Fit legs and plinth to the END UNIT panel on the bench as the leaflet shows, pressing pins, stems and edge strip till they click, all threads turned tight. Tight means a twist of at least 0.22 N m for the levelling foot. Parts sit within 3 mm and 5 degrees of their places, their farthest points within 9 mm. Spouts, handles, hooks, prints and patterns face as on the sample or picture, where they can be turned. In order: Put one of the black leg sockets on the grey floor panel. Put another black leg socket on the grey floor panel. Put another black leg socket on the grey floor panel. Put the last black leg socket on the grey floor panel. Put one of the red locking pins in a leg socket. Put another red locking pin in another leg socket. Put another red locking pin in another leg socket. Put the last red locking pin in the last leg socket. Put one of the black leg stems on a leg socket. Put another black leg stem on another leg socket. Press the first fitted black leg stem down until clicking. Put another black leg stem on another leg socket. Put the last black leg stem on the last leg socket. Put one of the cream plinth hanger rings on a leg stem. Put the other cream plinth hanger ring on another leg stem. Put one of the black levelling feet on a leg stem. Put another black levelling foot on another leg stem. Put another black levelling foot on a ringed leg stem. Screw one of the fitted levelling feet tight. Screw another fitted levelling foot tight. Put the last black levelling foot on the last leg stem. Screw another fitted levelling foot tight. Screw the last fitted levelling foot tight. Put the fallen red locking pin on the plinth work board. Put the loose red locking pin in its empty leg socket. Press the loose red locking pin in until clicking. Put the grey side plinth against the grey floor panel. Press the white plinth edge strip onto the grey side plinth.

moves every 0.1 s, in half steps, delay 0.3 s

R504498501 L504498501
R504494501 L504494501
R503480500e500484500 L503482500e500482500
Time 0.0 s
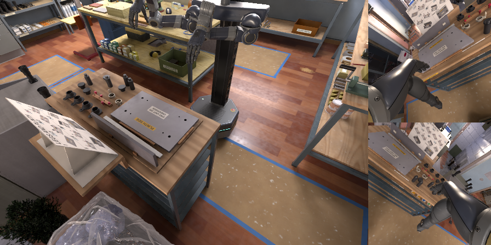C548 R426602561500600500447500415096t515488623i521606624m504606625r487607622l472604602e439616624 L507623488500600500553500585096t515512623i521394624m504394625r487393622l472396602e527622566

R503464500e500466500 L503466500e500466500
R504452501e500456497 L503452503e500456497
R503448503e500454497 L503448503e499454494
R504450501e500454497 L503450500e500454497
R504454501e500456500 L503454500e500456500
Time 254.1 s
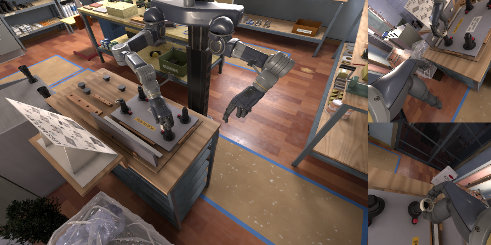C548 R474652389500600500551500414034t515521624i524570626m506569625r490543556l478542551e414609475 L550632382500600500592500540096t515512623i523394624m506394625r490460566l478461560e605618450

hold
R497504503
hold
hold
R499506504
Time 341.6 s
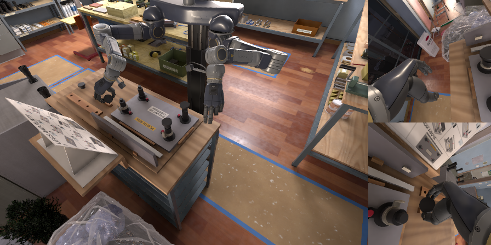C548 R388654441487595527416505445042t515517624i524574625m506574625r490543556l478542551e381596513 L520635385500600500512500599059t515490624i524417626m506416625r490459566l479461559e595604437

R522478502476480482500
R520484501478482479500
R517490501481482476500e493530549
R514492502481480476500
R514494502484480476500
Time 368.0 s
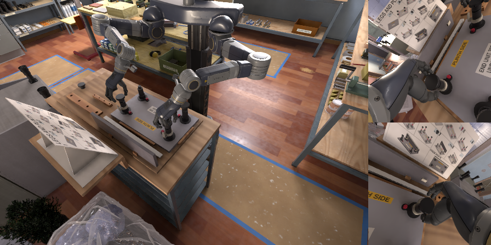C548 R406650438500600500431500428054t515512624i524581625m506582625r490540564l479539559e379589522 L474650389501600500590499544054t515488624i524419626m506419625r490459564l478461557e573598422

R500500500498420499500e494536532 L499498502502424501500e442476485
R500500503500420500500 L502498501500424500500
R500498503499420502500 L503498503500424500500
R503500503499416502500e501540477 L502500501500422500500e421494489
R503500503502414501500 L502500501500420500500
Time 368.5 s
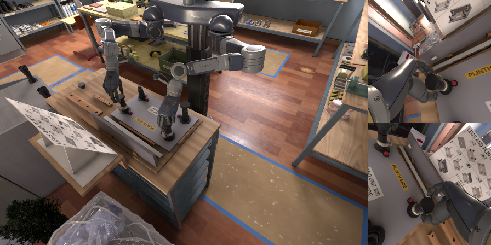C548 R407650438500600500501500400054t515512624i524581625m506582625r490540566l479539560e376598537 L474650389500600500538500592054t515488624i524419626m506419625r490459566l479461560e563590420

R503498503502408501500e509530437 L500500503500414500500e413504495
R504500501500398500500 L502500504500406500500e406508500
R503500503500392500500 L502500504501402498500e404486511
R503500503499392502500 L505502504501400498500e405466523
R503498503499392502500 L503498503500398500500e409470528
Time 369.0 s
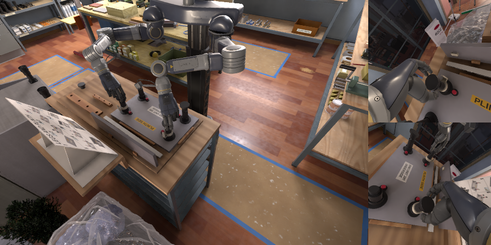C548 R407650438500600501572501431054t515512624i524581625m506582625r490540566l479539560e376609530 L474650389500600500464500593054t515488624i524419626m506419625r490459566l479461560e543589417

R503498503502392501500t500501500i500499500m500499500 L500496503499400502500t500499500i500501500e420498524
R503496503502418501500t500505500i500495500m500495500 L500496503497426500500t500495500i500505500m500505500
R503496503500460503500 L504498501500464500500
Rt500505500i500495500m500495500 L503498503t500495500i500506500m500505500
R502498504499502502500t500504500i500495500m500495500 L502498504500502500500t500496500i500506500m500504500
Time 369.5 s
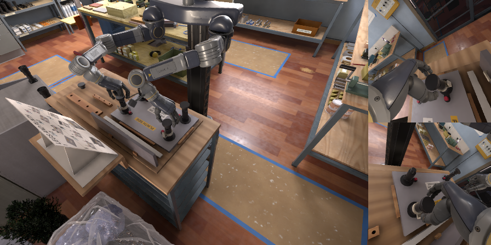C548 R407650438500600500597500525054t515512624i524581625m506581625r490540566l479539560e386607503 L474650390500600500403500524054t515488624i524419626m506419625r490459566l479461560e519584422

R500500503499532502500t500499500i500495500m500495500 L502498501500532500500t500501500i500501500m500504501
R500500500502574501500t500501500i500499500m500499500e466514560 L503500500499570502500m500505500e538466495
R502500501500602500500t501508499i499498499m500498499r500501499l500500499 L503500500499594502500t500496499i499504499m500500499
R500500503500610500500t502515498i499496499m500496498r500500497l500500497e459516602 L504498501500600500500t500489499i499507499m500501499r500500499l500500498e565460497
R500500500498610499500t502516498i499494499m500493498l501500497 L502498501500600500500t501484498i499509499m500503499r500500497l501500497
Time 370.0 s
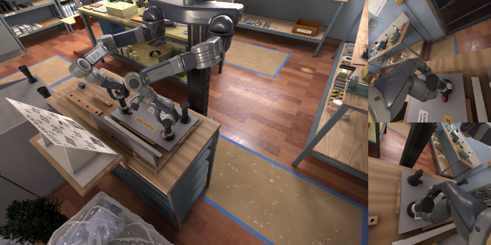C548 R407650438500600499594501533044t515516625i524574626m506575626r490540566l479539560e387607501 L474650390500600500402500518044t515484625i524425626m506426625r490459566l479461560e518585422

R500500500497608500500i499492499m500492498r500500497e476496594 L503500500500600500500t500484498i499510499m500505499e585488492
R503498500497602500500m500491498r500500497l501501497 L503500500500596500500i499511498m500506498r500500497l501499497e593510489
R503498500498594499500e490454562 L502500501500588500500t500485497r500500497e591532488
R500498500498588499500r500500497l500500498 L502500501502580501500l500500498e590552489
R500500500500582500500t501515497m500492498r500501497l500500498 L500498500502574501500m500505499r500500497l500500498
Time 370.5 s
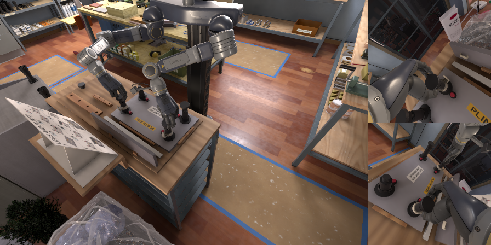C548 R407650438499600500579501439042t515518624i524575625m506575625r490540563l479539557e377609527 L474650389500600500455500590041t515483625i524425626m506427625r490459563l479461557e537576421

R502500501500576500500 L503498500500572500500
R502500501498576499500e503472490 L502500501500570500500r500499497l500499498
R500500500498580499500r499501498l500501499e502506470 L502500501500572500500
R499500502500582500500 L500500500500576500500
R499498502500584500500 L500500500502578501500r499499499l500499499e539540506
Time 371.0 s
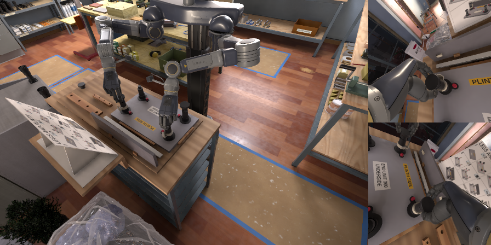C548 R407650438499600501511501401041t515518624i524574625m507574625r490541558l479540553e376593537 L474650389501600500530500595041t515483624i524426626m506428625r490459559l479460554e560585420

R500498500499584502500r500501499l500501499 L502500501502578501500
R499500502499586502500 L502498501500578500500
R499500502500588500500e526490415 L500498503498580499500r500499499l500499499e488582490
R499500502500590500500 L499498502498584499500e465590486
R497500503500594500500e539502413 L500500503500590500500
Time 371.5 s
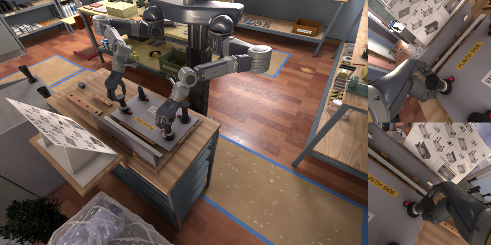C548 R407650438500600500439500421041t515518624i524574625m507574625r490542556l478541552e378590525 L474650389500600500585500553041t515483624i524426626m506427625r490458557l478459552e573594422

R499500504500602500500e552476416 L500500503500596500500
R501500506501608498500e567446420 L501500506498602499500
R499500504500610500500t503516498i499494499m499493498r500501500e569450430 L501500506498602499500
R500498503500580500500e548472454 L502498504500576500500
R500498503500536500500 L502498504500534500500
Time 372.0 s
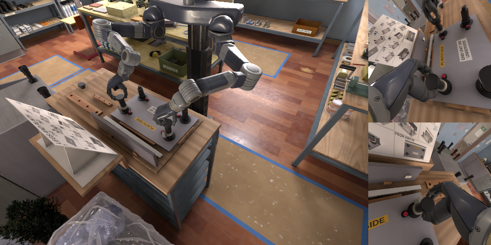C548 R406651438500600500400500497041t514517624i524573625m507574625r490542556l478542551e388587502 L474650389500600501597500474041t515483624i524426626m506427625r490457556l478458551e563611419

hold
hold
Rt503515497m500494498 L503498503498500499500t503486498
R500498503500504500500t501507499i500497499m500497499 L502498501498502499500t501493499i499505499m500503499
Rt499500500i500501500m500501500 L502498501500504500500t500501500i500499500m500499500
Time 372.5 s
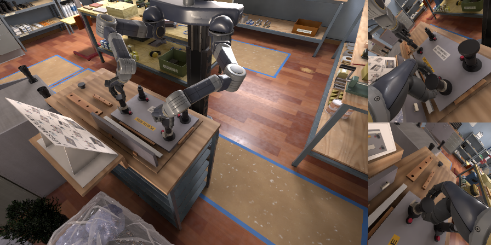C548 R406650438499600500414500552042t515517625i524573625m506574625r490543556l478542551e398580492 L473651389500600501570501428041t514482624i524426626m506427625r490457556l478458551e547609416

Rt500499500i500502500m500502500 L503498503500502500500t500502500i500498500m500498500
R500498503500490500500t500498500i500503500m500503500 L502498504500490500500t500503500i500498500m500497500
R500500503500456500500t500497500i500504500m500504500 L502498501498454499500t500504500i500497500m500496500
R502500501500424500500t500495500i500506500m500505500r500499502l500499501e479476537 L502500501498418499500t500505500i500494500m500494500r500501502l500501502
R503498503500408500500r500497504l501497503e465490551 L503498503499400502500t501502500i500495500r500501504e594508519
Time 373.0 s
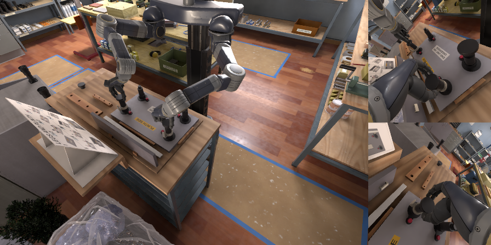C548 R406650438499600500415500553045t514515625i524575625m506575625r490543556l478542551e398580492 L474650389500600500568500427044t514484624i524424626m506425625r490457556l478458551e547609416

R502498504500408500500t500499500r500498506l501498505e447522563 L503496503499400502500i500498500l501502505
R500500503500414500500m501501500r500499504l500499503e445538566 L500498503499406502500r500501506l500501503
R497500500500418500500t501502500l500500502e451538568 L497498503500412503500l501502505
R500500500500422500500r500500502l500500502e454548571 L499498502502416501500r500501505
R502500501500424500500 L502498501500418500500r500500502l501501503e506456502
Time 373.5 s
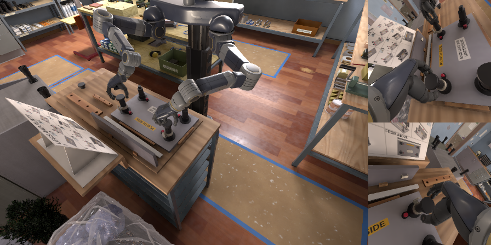C548 R407650438500600500401500489056t514511625i524581625m506581625r490540560l479539554e390579503 L474650389501600500599499489055t514488624i524418626m506419625r490458559l478459554e566610420

R500500503500426500500r500500502l501500502 L502498504500418500500r500500502
R500498503500424500500r500500502l501500502 L502498504500418503500
R502498501500422500500r500500502 L502498501499416502500
R502500501500422500500 L500500500500414500500
R500500500500422500500r500500501l500500501e491530545 L499498502500414500500e423484480
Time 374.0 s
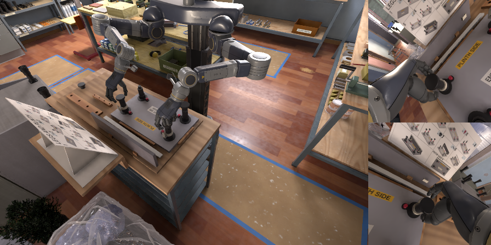C548 R406651438499600500434500425054t515512625i524581625m507581625r490540564l478539558e379588523 L474651389501600500577499564055t515488624i524419626m506419625r490459565l479461559e572599421

R500500503500422500500 L502498501500414500500e419482485
R500498503500422500500 L502500501500414500500
R502498501500422500500 L502500501500414500500
R502500501500416500500 L502500504501412498500e410508495
R503500503500412500500 L502500504501406498500e408490504
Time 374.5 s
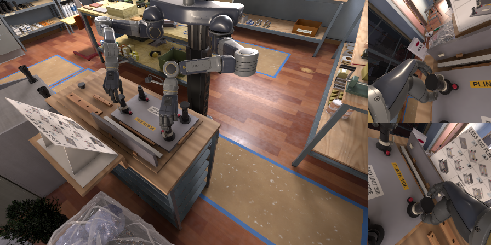C548 R407651438500600500502500400054t515512625i524581625m507581625r490540566l479539560e376596537 L474650389500600500508500600054t515488624i524419626m506419625r490459566l479461559e556593417

R503500503500408500500 L502502504501402498500e406464516
R505500504499406502500 L502500504500400500500e406452526
R505498504499404502500 L502496504500400500500e409460531
R504498501500408500500t500502500i500497500m500497500e526488410 L502496501499402502500t500497500i500503499m500502500e420490527
R503498500500436500500t500505500i500495500m500495500 L502496501499432502500t500495500i500505499m500505500
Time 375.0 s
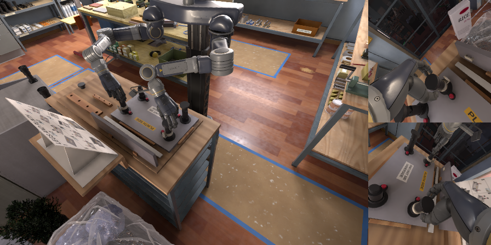C548 R406651438500600500573500432054t515512625i524581625m507581625r490540566l479539560e377609529 L474651389501600500429500571054t515488624i524419626m506419625r490459566l479461559e532590418

R503498500500470503500i500495500m500495500 L503500503500470500500t500495500i500505500
R503498503500494503500t500505500i500495500m500495500 L503500503500494500500t500496500i500505500m500505500
R502498504499504502500t500504500i500495500m500495500 L503498503500506500500t500496500i500505500m500505500
R500498503500510500500t500499500i500499500m500498500 L504498501500534500500t500501500i499500500m500505500e516480500
R502500501500512500500t500506499i500498500m500498499r500500499l500500499 L503498500500566500500t500499500i499500500m501500500
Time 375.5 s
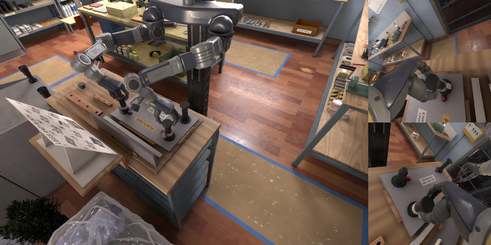C548 R407651438500600500600500491046t515516625i524577625m507577625r490540566l479539560e381608512 L474650390500600500400500508046t515484624i524423625m506423625r490459566l479461559e516586423

R503500503500514500500t501514498i499495499m499494498r500500497l501500498 L503500500500582500500t500492499i499503499m500502499r500500499
R503498503500514500500t502520496i499491498m499491497l501500497 L504500501502584501500t500484498i500507499m500505499r500500497l500500498e552466497
R502498501500510500500r500500497 L503498503502556501500t501480496i499510498m499508497l501500497
Rt502519496i499490498m500490497r500500497l501500497 L502498501500520500500m500508498r500500497
Rr500500497 Lt500481496i499511498m500509497r500500497l501499497
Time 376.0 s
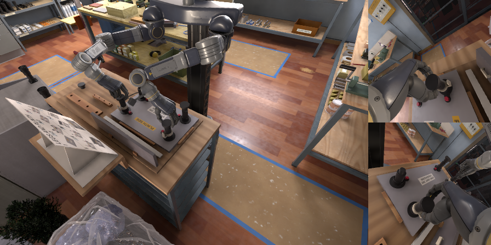C548 R407651438500600500599500483043t514517624i524575626m506575625r490540565l479539559e380609515 L474651389501600500412501548043t515484624i523425625m507426625r490459566l479461559e523581422

Rr500500497l500500498 L502498501r500500497
R503498503r500500497l500500498 Lr500500497l500500498
Lr500500497l500500498
Rt503519496r500501498l500501498
R504498501 Lr500499497l500499498
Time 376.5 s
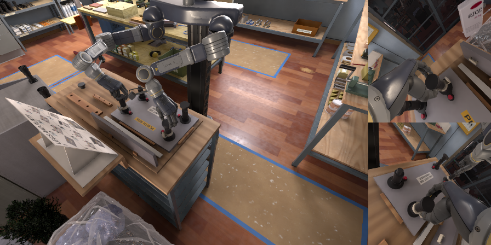C548 R407651438500600500598500479041t515518624i524575625m506575625r490540560l479539555e380609516 L474651389501600500427500568041t515482624i524425625m506427625r490459561l479460555e528577422

hold
Rr499501499l500501499
Lr499499499l500499499
hold
R503498503500512500500r500501499l500501499e496490507 L502498501500508500500
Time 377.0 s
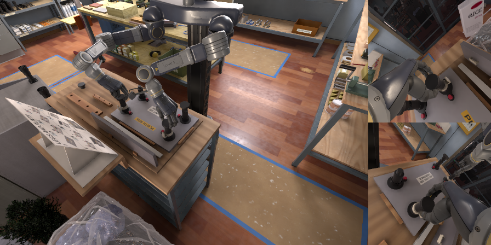C548 R407651438500600500598500479041t515518624i524575625m506575625r490541557l479540552e380609516 L474651390500600500427500568041t515482624i524425625m506427625r490459557l479460552e528577422

R503498503500540500500 L502498501500526500500
R503498503500552500500 L503498503499534502500
R503498503500532500500 L503498503499522502500
hold
R503498500
hold
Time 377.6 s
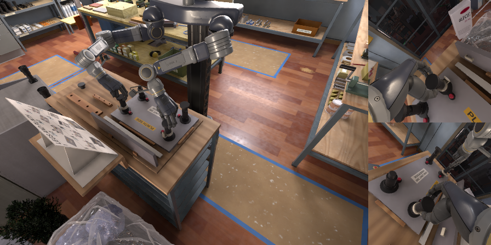C548 R407651438500600500590500457041t515518624i524575625m506575625r490542556l478542551e378608523 L474650389500600500438500578041t515482624i524425625m506427625r490458556l478459551e531576422

hold
R502498501499530502500 L503500503500530500500
R502498501499556502500e490490546 L504500501500556500500e553506492
R503498503498542499500 L505498504500542500500
hold
